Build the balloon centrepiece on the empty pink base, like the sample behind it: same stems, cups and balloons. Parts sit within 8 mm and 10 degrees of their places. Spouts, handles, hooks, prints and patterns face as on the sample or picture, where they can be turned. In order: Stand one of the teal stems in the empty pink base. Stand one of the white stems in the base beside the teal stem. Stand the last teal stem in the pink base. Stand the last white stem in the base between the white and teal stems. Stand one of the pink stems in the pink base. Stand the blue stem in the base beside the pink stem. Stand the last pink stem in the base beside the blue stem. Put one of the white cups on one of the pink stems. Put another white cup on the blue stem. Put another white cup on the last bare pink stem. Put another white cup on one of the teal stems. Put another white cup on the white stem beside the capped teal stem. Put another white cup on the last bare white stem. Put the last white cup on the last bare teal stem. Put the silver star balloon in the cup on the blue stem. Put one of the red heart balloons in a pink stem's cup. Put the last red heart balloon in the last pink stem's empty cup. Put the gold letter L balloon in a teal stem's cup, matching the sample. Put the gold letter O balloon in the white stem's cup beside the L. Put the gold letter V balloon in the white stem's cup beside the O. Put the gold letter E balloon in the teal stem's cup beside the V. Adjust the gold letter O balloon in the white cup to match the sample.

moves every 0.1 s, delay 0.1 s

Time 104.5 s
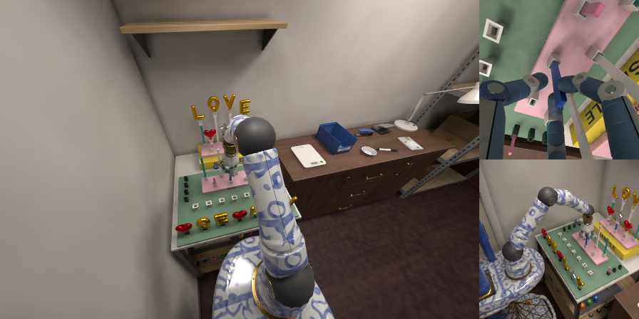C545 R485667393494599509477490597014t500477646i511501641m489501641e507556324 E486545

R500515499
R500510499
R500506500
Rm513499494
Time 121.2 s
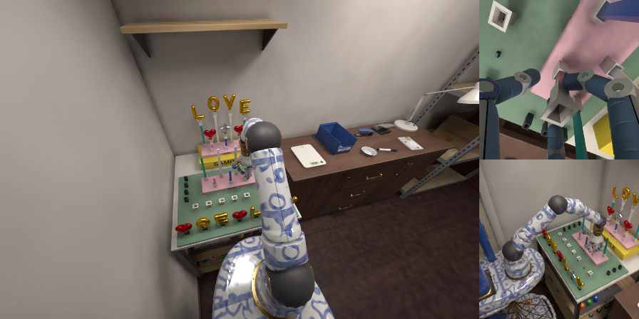C545 R508676398501600497474503596029t500467647i517503641m483503641e514565334 E486545

R500497500t500496500i513511504m488511504
R500495500t500499500i512511504m489511504
R500489500i508508503m492508503
R501482500i504505502m496505502
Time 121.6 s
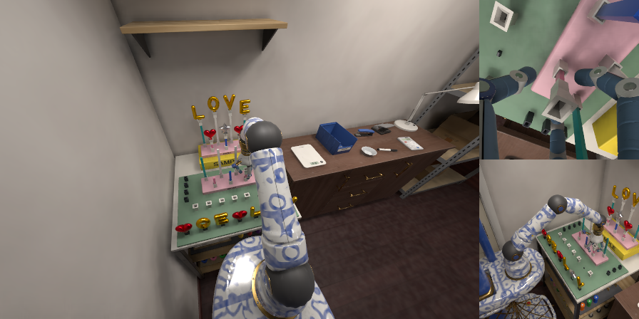C545 R508674398501600497474503596050t500463647i528514645m472514645e514565334 E486545

R501476499
R500472498m499502501
R497473489m499501501
R495479479500500500500
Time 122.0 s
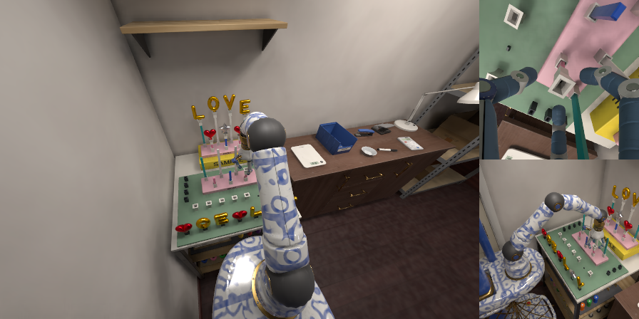C545 R508664398501600497474503596055t500464647i530517646m470517646e514560330 E486545

R492495467501500500500
R489512458
R486520456500501500500
R483523458500501500500
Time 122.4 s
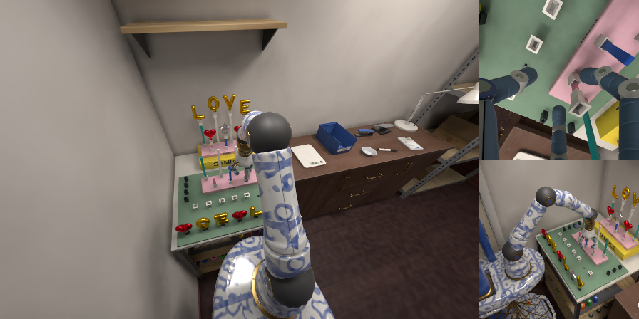C545 R504664383501600499474501597055t500464647i530517646m469518647e514551321 E486545

R479526463
R476529469500501500500
R481530480501501501500
R488529489
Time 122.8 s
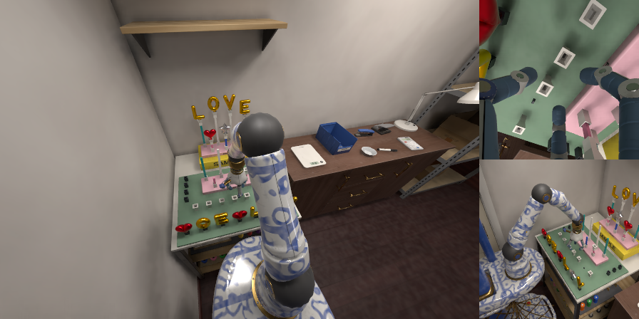C545 R495676368501600499475501597055t500464647i530517646m469518647e509550317 E486545

R494523496
R498515499
R500507500
hold
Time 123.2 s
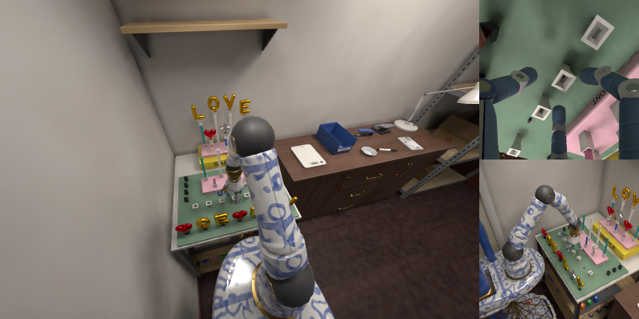C545 R492684366500600500475500597055t500464647i530517646m469518647e505554321 E486545

R500500500
hold
R500501500t500503500i498499500m503498500
R500508500t500503499i497498499m504498499
R500517499500501500500t500511497i486492496m514492495
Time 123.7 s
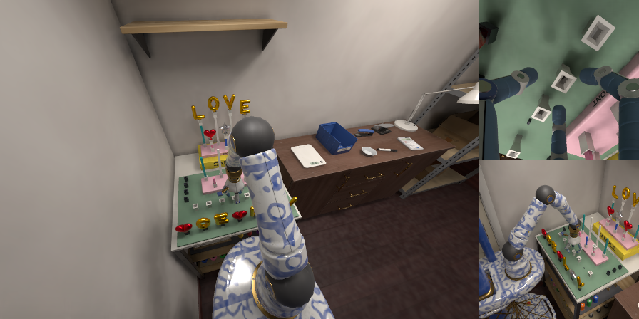C545 R492685366500600500475500597053t500465647i530517646m470517647e505554321 E486545

R500522500t500501500i499500500m501499500
R500522500t500508498i490494497m511494497
R500518500t500498501i504503502m496503502
R500513500i504502502
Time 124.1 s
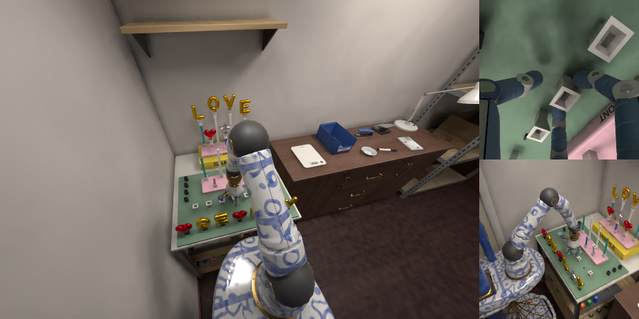C545 R492693366500600500476500597039t500471645i523513645m477513645e503560326 E486545

R500507500t500496502
hold
hold
Rm499500500
Ri492495500m508495501
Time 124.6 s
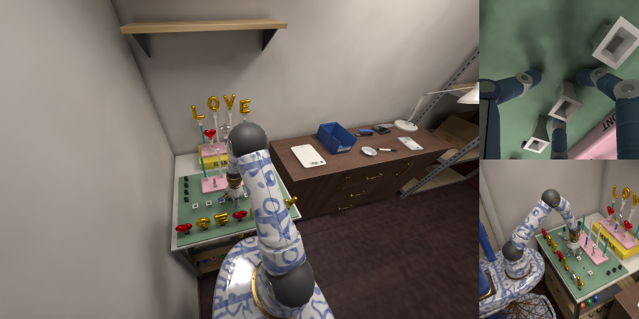C545 R492697366500600500476500597046t500469647i527515647m474515646e503562328 E486545

Ri491495500m510494499
Ri485492494m514492494
Ri485492493m514492493
Ri486492493m513492493
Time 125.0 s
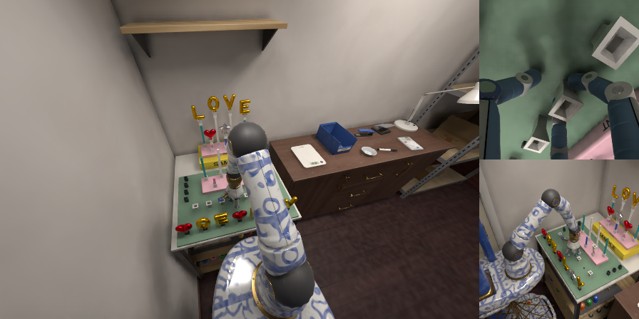C545 R492697366500600500476500597029t500469647i516509644m484509644e503562328 E486545

Ri486493492m514493492
Ri486494492m514495492
Ri486496492
hold
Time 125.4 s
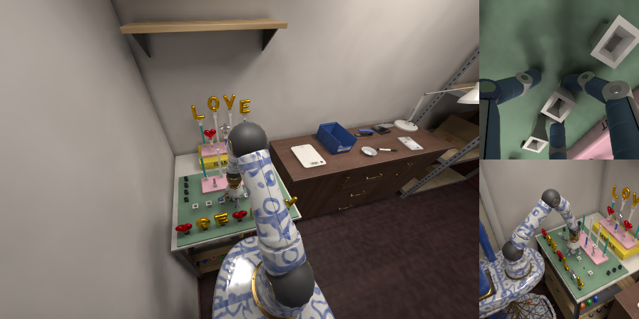C545 R492697366500600500476500597026t500469647i515506643m486505643e503562328 E486545

hold
R501493498
R501484499
R500474501
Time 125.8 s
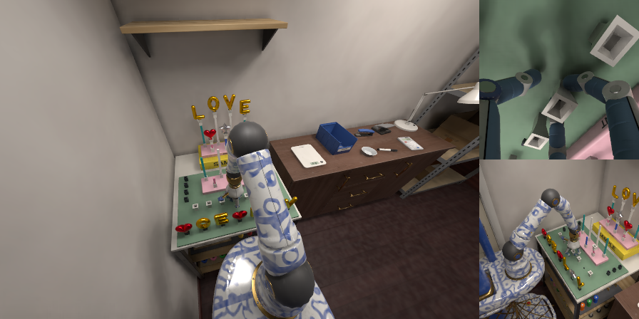C545 R492695366500600500476500597025t500469647i515505643m485504642e503561327 E486545

R499467505499500499500
R497462512
R495459519499500500500
R494460525498500500500
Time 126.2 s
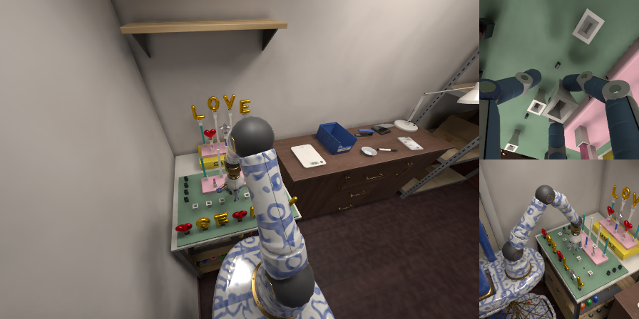C545 R491680369500600499476501597025t500469647i515504642m485504642e505554321 E486545

R493463530
R492466533
R492468533499500500500
R493474529
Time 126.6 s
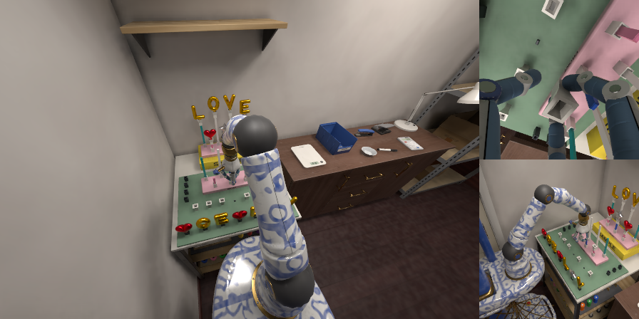C545 R488664382500600498476502597025t500469647i515504642m485504642e506553320 E486545

R494481525
R496490518500499500500
R498498511
R499502505500500500500
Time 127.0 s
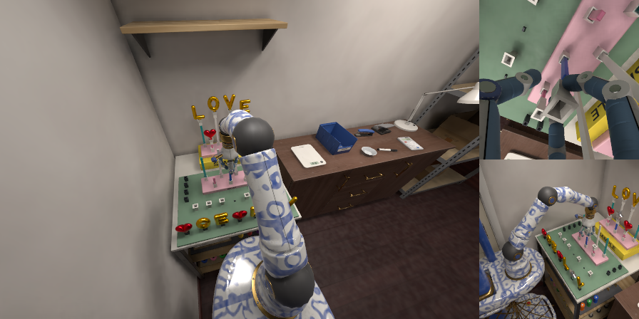C545 R486657391500600496476504597025t500469647i515504642m485504642e506556324 E486545

hold
hold
R500499500
R500501500
R500507501501499500500
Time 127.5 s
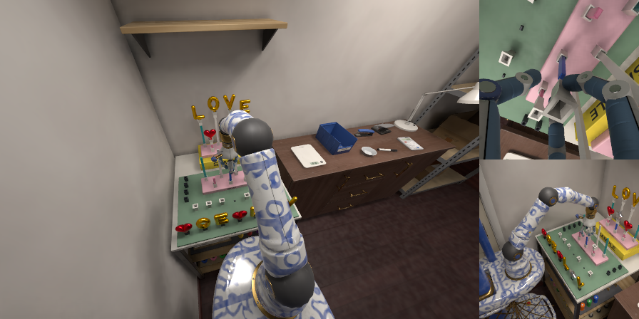C545 R486658393500600496476504597025t500469647i515504642m485504642e505558325 E486545

R500513501501498500500
R500515501501498501500
R500514500
R500512500
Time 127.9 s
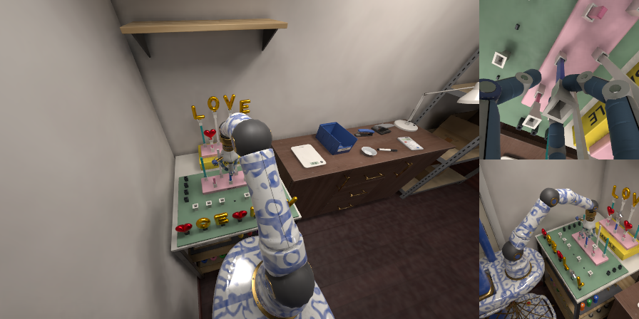C545 R486662393500600497474502596025t500469647i515504642m485504642e505559326 E486545

R499512500
R500512501501501500500
R500513500
R500509500
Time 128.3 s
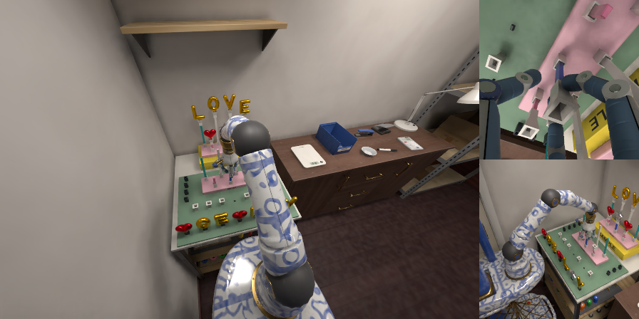C545 R485668393500600498474501597025t500469647i515503642m486502641e505561328 E486545

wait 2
R500503500i493500498m507500498
R500502500i499500500m501500500
Rt500499500i501501500m499501500
R500501499t500498500
R500499500t500497500i501502500m499502500
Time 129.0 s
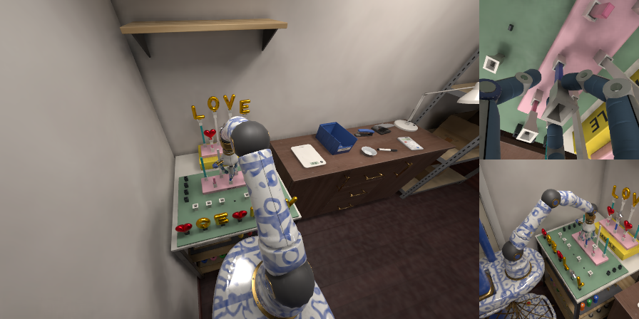C545 R485669393500600499474501597027t500468647i516502641m484502641e504561328 E486545

R500498500t500496500i502502500m498502500
R500497500t500494500i512510503m488510503
R500494500t500497500i513512504m487512505
R500487500t500500499m489511505
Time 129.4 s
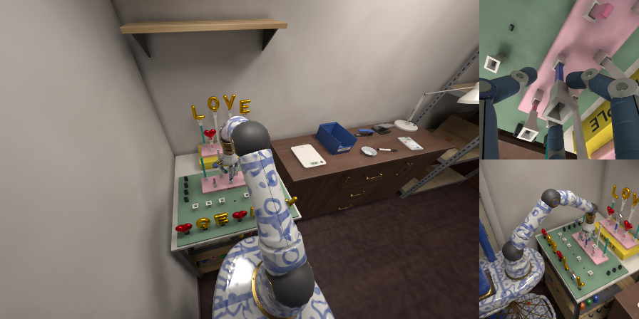C545 R485668393500600498474501597041t500463647i522508643m478508643e505561328 E486545

R500480500t500502500i506506503m494507503
R501474499i503504501
R500472498m499502500
R495476487
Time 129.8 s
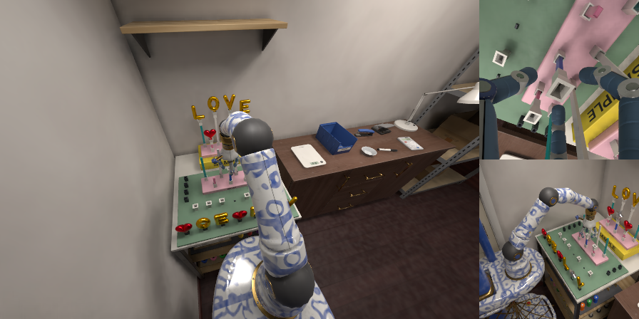C545 R486658393500600499474501597055t500464647i531517646m470517647e506558325 E486545

R490483475i500501500
R485498465500501500500
R481513460
R478520459
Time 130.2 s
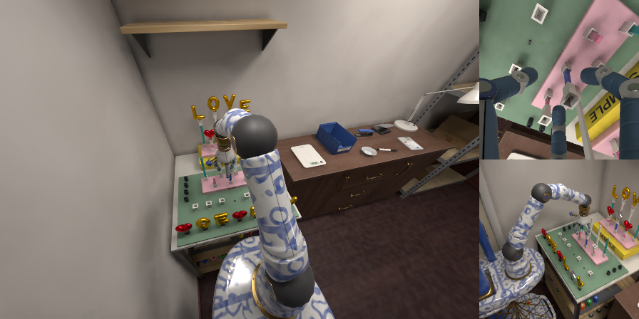C545 R482654384499600499475501597055t500464647i531518646m469517646e505551317 E486545

R475521460
R472523463500500500500e482499487
R469525467e479504491
R469529474
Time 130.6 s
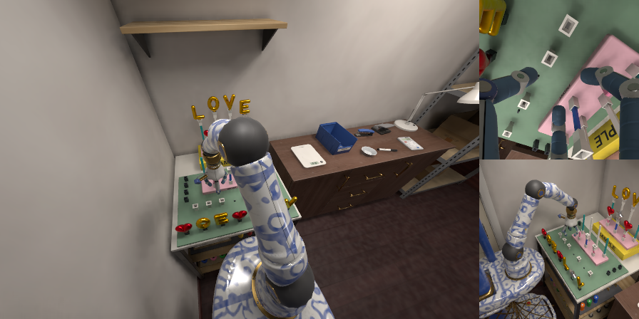C545 R469664365500600499475501597055t500464647i531518646m469517646e500548310 E486545

R472533482500501500500
R481535489
R490532495501500500500
R497524498
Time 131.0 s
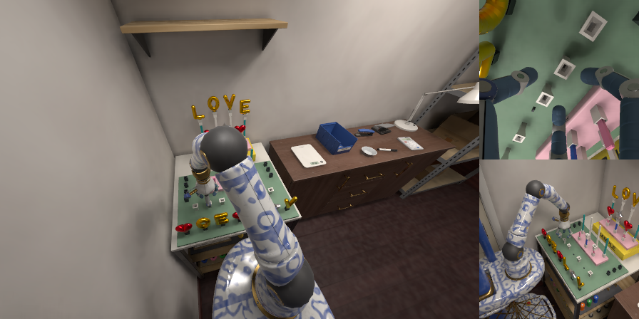C545 R459678358500600499476501597055t500464647i531518646m469517646e491554312 E486545

R499515500
R500508500
hold
hold
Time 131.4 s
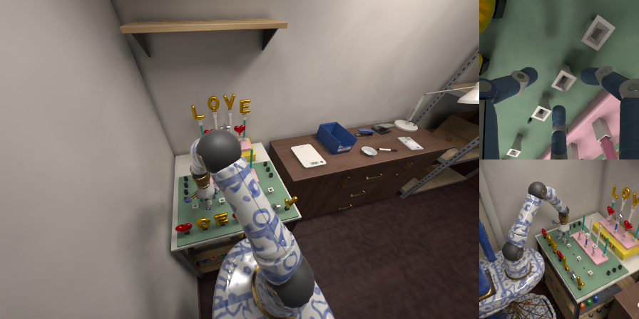C545 R458684357500600500476500597055t500464647i531518646m469517646e487558314 E486545

hold
R500508500t500505500i497498501m504498501
R500517500500501500500
R500522500t500501500i499499500m501500500
R500522500t500506499i493496498m507496498
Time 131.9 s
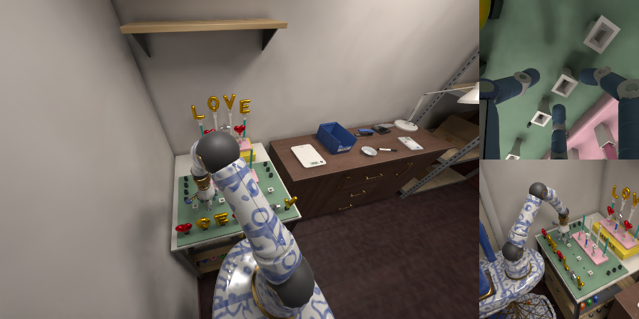C545 R458687357500600500476500597052t500467647i530517647m471517647e486560316 E486545

R500519500t500501500i498499500m501500500
R500513500
R500506500
R500502500
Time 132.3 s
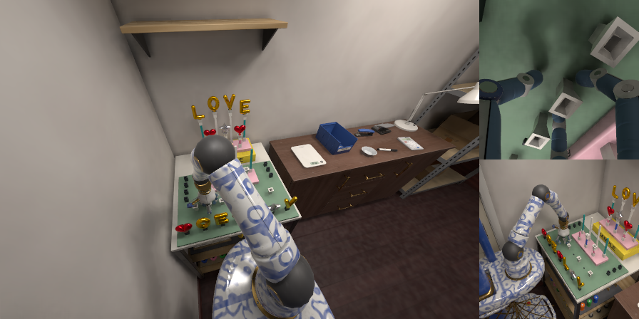C545 R458696357500600500476500597044t500470647i526515646m474515647e484565319 E486545

hold
hold
Ri492495500m508495500
Ri491494500m509494500
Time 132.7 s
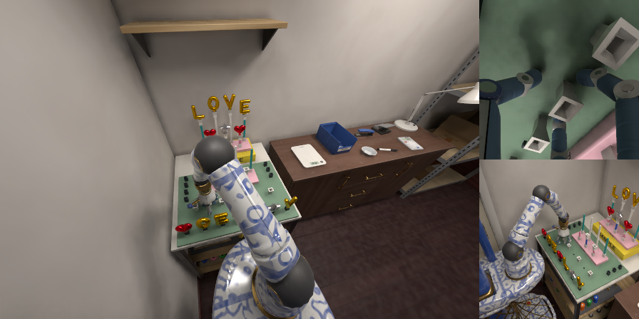C545 R458697357500600500476500597045t500469647i526515647m474516647e483566319 E486545

Ri486491494m514491494
Ri486492493m514492493
Ri486492493m514492493
Ri486494492m514494492
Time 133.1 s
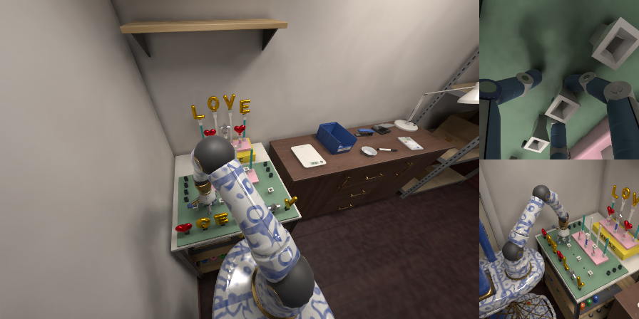C545 R458697357500600500476500597027t500469647i515507644m485507644e483566319 E486545

Ri485495492m515495492
Ri485496492
hold
hold
R501491499
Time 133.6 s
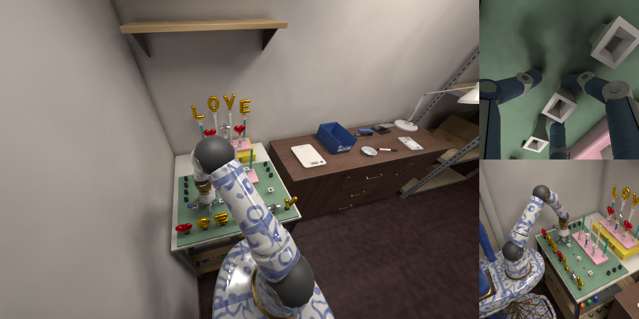C545 R458697357500600500476500597025t500469647i515505643m485506643e483566319 E486545

R501481500
R502471505499500500500
R502465514
R504462525
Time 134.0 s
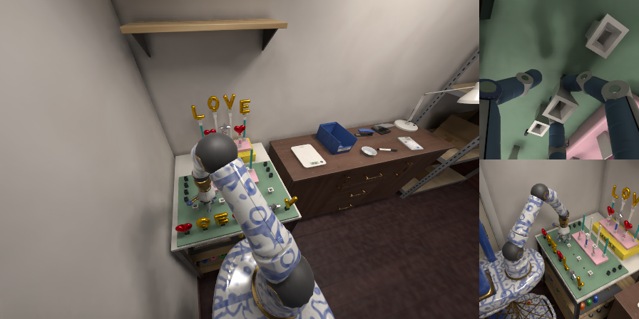C545 R459689358500600500476500597025t500469647i514504643m485504643e486561317 E486545

R506463534499500499500
R507465540498500499500
R507468541
R506473537499499500500
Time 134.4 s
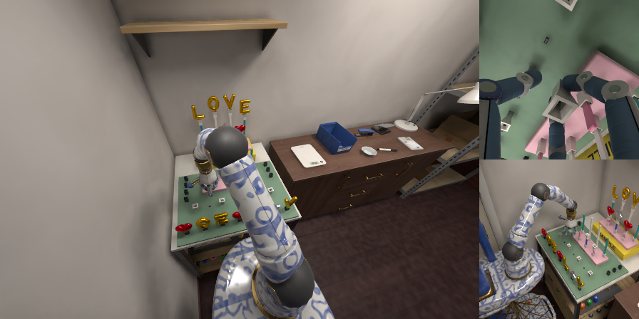C545 R461673372501600498476502597025t500469647i514504643m485504643e492558318 E486545

R505479531
R504490522499500499500
R502499514
R501501507
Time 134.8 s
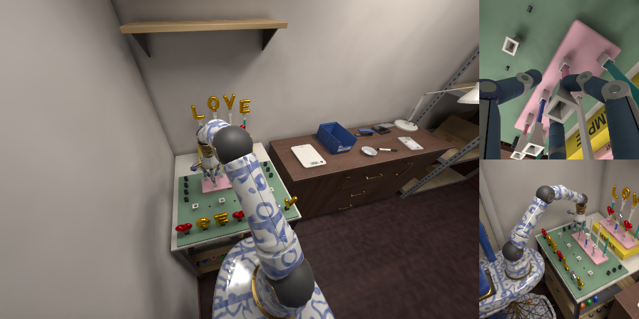C545 R463665385501600496476504597025t500469647i514504643m485504643e494562323 E486545

hold
hold
hold
R499508500
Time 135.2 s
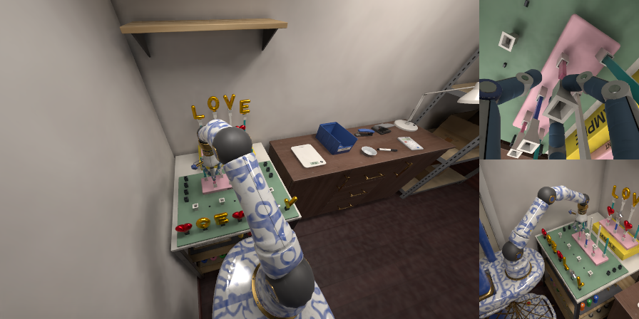C545 R463665387502600496476504597025t500469647i514504643m485504643e494563325 E486545

R499515500501501501500
R499515501
R500512500
R500512500
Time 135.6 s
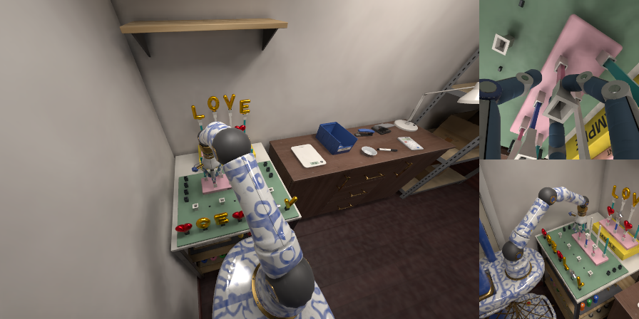C545 R463670387501600497477503597025t500469647i514504643m485504643e493565326 E486545

R499512500
R500512500501499500500
R500513500
R500510500
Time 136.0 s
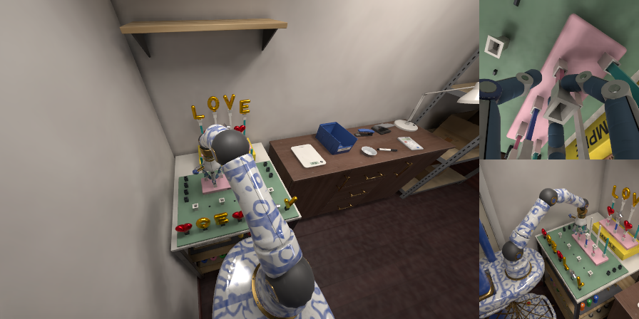C545 R463674388501600498476502597024t500469647i514503642m485503642e492567327 E486545

hold
hold
R500504499i493499498m507499498
R500503499i499500500m501500500
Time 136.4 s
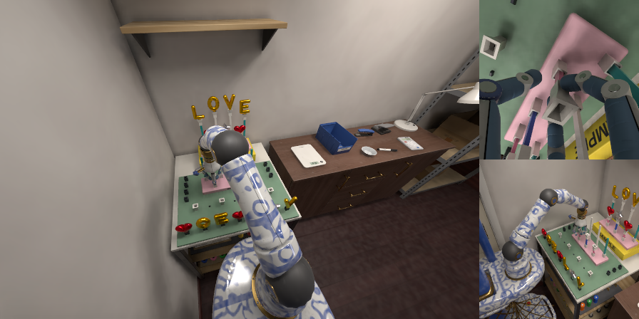C545 R463676388501600498476502597024t500469647i514502641m485502641e492568328 E486545

R500502499t500499500i501501500m499501500
R500501499t500498500i501502500m499502500
R500499499t500497500i501502500m499502500
R500498500t500496500i502502500m499502500
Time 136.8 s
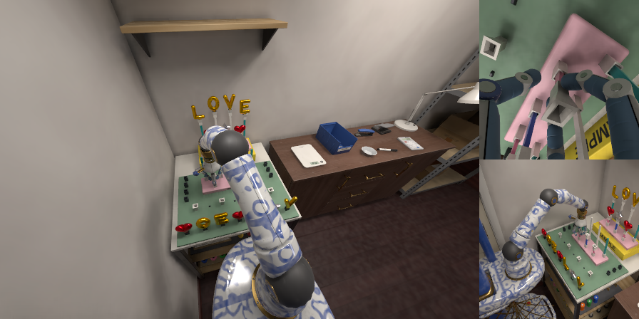C545 R463676387501600498476502597028t500468647i516503641m483503642e492568327 E486545

R500497500t500493500i512510503m488510503
R500495500t500496500i513512504m486513504
R500488499t500499500i511511504m489511504
R500481500t500502500i506507502m495507502
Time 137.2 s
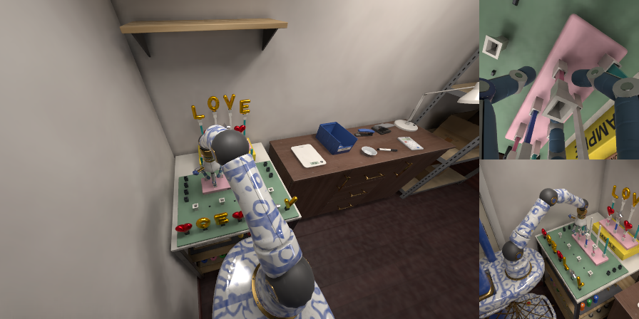C545 R463675387501600498476502597045t500462647i524510644m474511644e492567327 E486545

R501475500i503504501m498503501
R500473498
R497475488
R493482477
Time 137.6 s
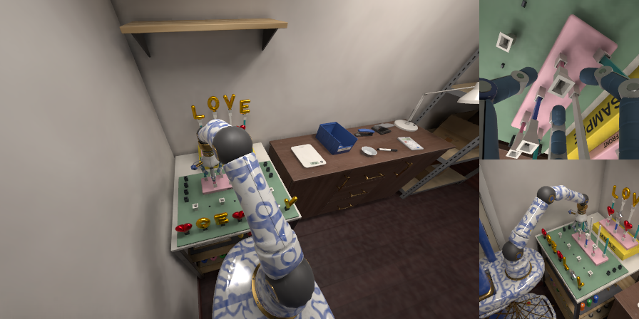C545 R463663386501600498476502597055t500464647i530517646m469517646e494562324 E486545

R488498466501500500500m500501500
R485514460
R482523459
R479525460
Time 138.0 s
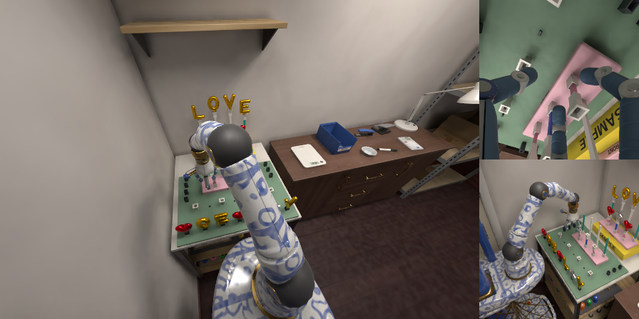C545 R457665371501600499476501597055t500464647i530518646m469518647e493555316 E486545

R475527463
R473528468500500501500
R475527476
R479524484
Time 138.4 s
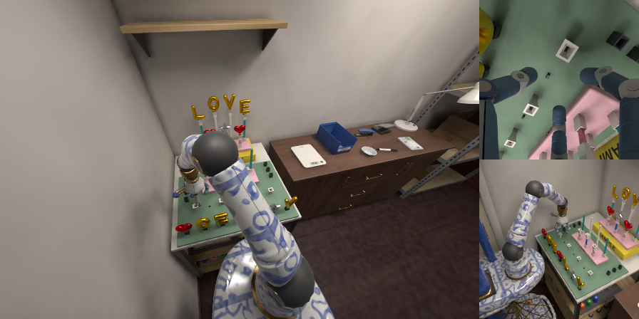C545 R446677356500600499476501597055t500464647i530518646m469518647e486557311 E486545

R487518492
R494513497501499500500
R499507499
R500502500
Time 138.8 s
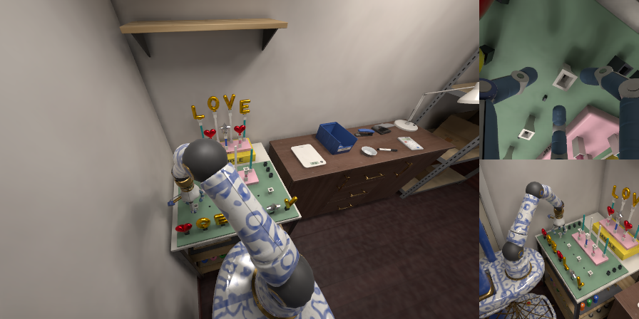C545 R441684353500600500475500597055t500464647i530518646m469518647e480562311 E486545

hold
hold
R500508500500501500500t500505500i497498501m504498500
R500517500t500508498i493496498m508495498
R499523500t500502500i499500500m501499500
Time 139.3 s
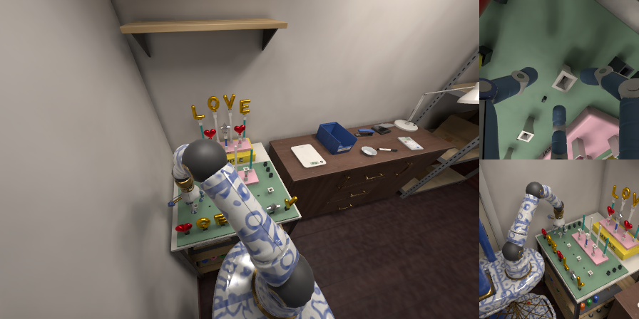C545 R441684353500600500475500597055t500464647i530518646m469518647e479563312 E486545

R499523501t500504499i496498499m503498499
R500519500t500510497i488493496m512493496
R501513500t500502500i499499500m502499500
R501507500t500496502i504502502m496502502
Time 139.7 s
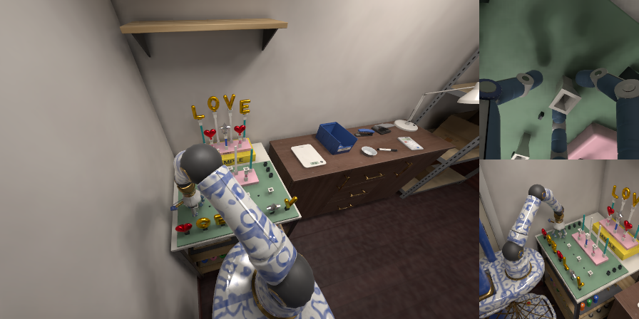C545 R441695353501600500476500597038t500473645i523514645m477513645e476569315 E486545

R500502500t500494502i507504503
hold
Rt500499500
Ri492495500m509495500
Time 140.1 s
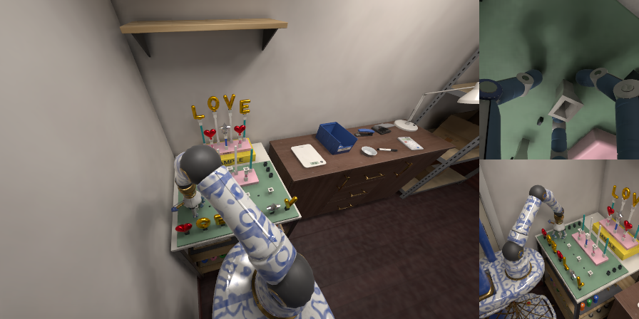C545 R441697353500600500476500597045t500470647i527515647m473515647e475570316 E486545

Ri491495500m510494499
Ri485492494m515492494
Ri486492493m514492493
Ri486492492m514492492
